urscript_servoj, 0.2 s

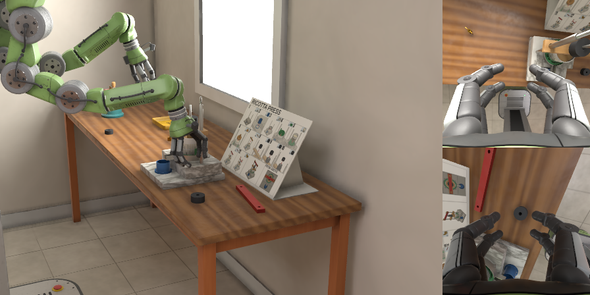R joints 24 -16 71 47 148 101 -68, 531 -401 918, 27 -13 -95, -94 -23 -24, 52, tips 19 -34 146, 18 34 146, -18 33 146, -18 -33 146. L joints -11 -15 83 57 50 -134 154, 554 99 1081, 33 -8 -94, 3 -99 9, 42, tips 18 29 147, 18 -29 147, -18 -28 146, -18 29 146. Torso joints 775. Base. Camera -228 -2110 1540, 43 85 -30, 89 -45 0
servoj([0.4217, -0.2845, 1.2390, 0.8197, 2.5918, 1.7662, -1.1888]) # right
rq_move(149) # right
set_thumb([0.019, -0.034, 0.146]) # right
set_index([0.018, 0.034, 0.146]) # right
set_middle([-0.018, 0.033, 0.146]) # right
set_ring([-0.018, -0.033, 0.146]) # right
servoj([-0.1994, -0.2566, 1.4503, 0.9961, 0.8734, -2.3309, 2.6862]) # left
rq_move(171) # left
set_thumb([0.018, 0.029, 0.147]) # left
set_index([0.018, -0.029, 0.147]) # left
set_middle([-0.018, -0.028, 0.146]) # left
set_ring([-0.018, 0.029, 0.146]) # left
set_torso([0.775])
set_base([0.000, 0.000, 0.0000])

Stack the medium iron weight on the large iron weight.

servoj([0.4130, -0.2803, 1.2070, 0.7873, 2.6233, 1.6915, -1.4401]) # right
set_thumb([0.019, -0.035, 0.146]) # right
set_ring([-0.018, -0.034, 0.146]) # right
servoj([-0.0912, -0.2755, 1.5220, 0.9634, 0.8931, -2.3710, 2.7423]) # left
rq_move(169) # left
set_middle([-0.018, -0.029, 0.147]) # left
set_ring([-0.018, 0.030, 0.146]) # left
